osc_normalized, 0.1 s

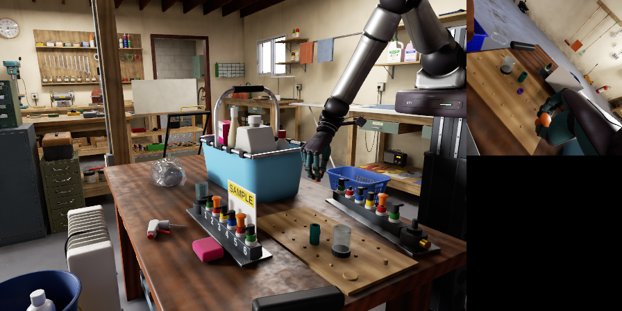R 501 -79 144, 1 -1 -100, 97 25 0, 12, tips 15 30 124, 24 56 125, 6 58 125, -9 40 58, -21 40 52. Base. Camera 1165 652 435, -44 -87 -22, -89 45 -3

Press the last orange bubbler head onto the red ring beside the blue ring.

[-0.144, -0.001, 0.000, -0.002, 0.004, 0.082, 1.00, 0.000, 0.000, 0.000, 0.000, 0.000, 0.000, 0.000, 0.000, 0.000, 0.000, 0.000, 0.000, 0.000, 0.000, 0.000, 0.000, 0.000, 0.000]
